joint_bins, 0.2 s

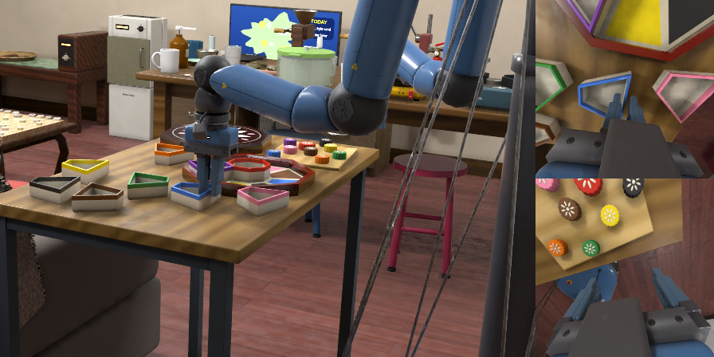R joints 34 -1 110 0 -109 -34, 366 -409 87, 0 0 -100, 0 -100 0, 94. L joints -8 5 94 0 -99 -74, 463 163 37, 0 -1 -100, -99 -15 0, 16. Torso joints 681. Base. Camera -384 1455 480, 47 -84 -26, -87 -50 5

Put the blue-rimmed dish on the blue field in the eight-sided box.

128 128 128 128 128 128 255 128 128 127 128 129 128 44 128 128 128 128
